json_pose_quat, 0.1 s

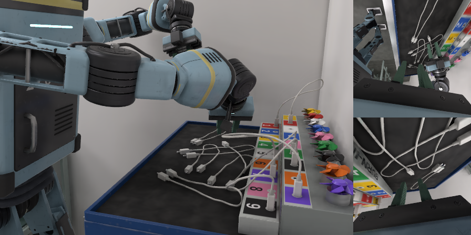R 502 184 53, -13 62 -77, -98 -20 1, 30. L 364 248 205, 18 -48 -86, 94 -16 29, 30. Base. Camera 575 -730 310, -22 94 -24, 97 23 0
{"right": {"position": [0.502, 0.184, 0.053], "rotation": [0.213, -0.727, 0.598, 0.264], "gripper": 0.030}, "left": {"position": [0.364, 0.248, 0.205], "rotation": [0.252, 0.758, 0.596, -0.080], "gripper": 0.030}, "base": [0.000, 0.000, 0.000]}

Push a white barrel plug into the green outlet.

{"right": {"position": [0.502, 0.184, 0.049], "rotation": [0.214, -0.728, 0.596, 0.263]}}
